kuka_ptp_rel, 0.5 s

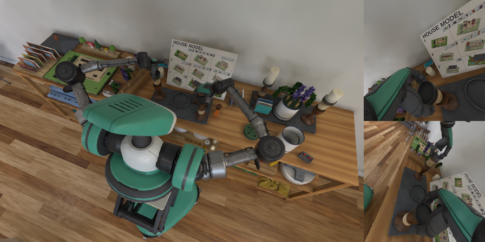R joints 126 63 -102 114 116 -59 -22, 472 -129 970, 0 -1 -100, 34 94 -1, 55, tips 14 10 125, 24 80 126, 7 81 126, -10 41 66, -21 39 59. L joints 142 51 -110 117 80 -85 84, 521 177 1019, 0 0 -100, -94 -34 0, 57, tips 15 -7 124, 24 -79 126, 6 -79 126, -10 -40 66, -21 -39 59. Torso joints 170. Base. Camera -128 -265 1815, 45 20 -87, 37 -93 -2

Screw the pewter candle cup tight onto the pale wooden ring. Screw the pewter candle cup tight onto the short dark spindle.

R: PTP_REL {A1 10.04, A2 -4.51, A3 -6.77, A4 13.77, A5 -35.29, A6 -10.48, A7 78.41}
R: GRIP(38.6)
R: SET_thumb({thumb_x 1.0, thumb_y 5.3, thumb_z -0.5})
R: SET_index({index_x -0.4, index_y -4.3, index_z -0.6})
R: SET_middle({middle_x 0.0, middle_y -3.6, middle_z -0.7})
R: SET_ring({ring_x 0.1, ring_y 0.0, ring_z -4.1})
R: SET_little({little_x 0.7, little_y 0.5, little_z -2.6})
L: PTP_REL {A1 -8.53, A2 11.64, A3 7.01, A4 -5.59, A5 21.42, A6 19.94, A7 -67.66}
L: GRIP(38.9)
L: SET_thumb({thumb_x 0.5, thumb_y -12.4, thumb_z -1.0})
L: SET_index({index_x 0.3, index_y 3.6, index_z -0.7})
L: SET_middle({middle_x 0.0, middle_y 6.9, middle_z -1.5})
L: SET_ring({ring_x 0.1, ring_y -0.3, ring_z -5.3})
L: SET_little({little_x 0.5, little_y -0.4, little_z -3.3})
SET_torso({t1 0.8})
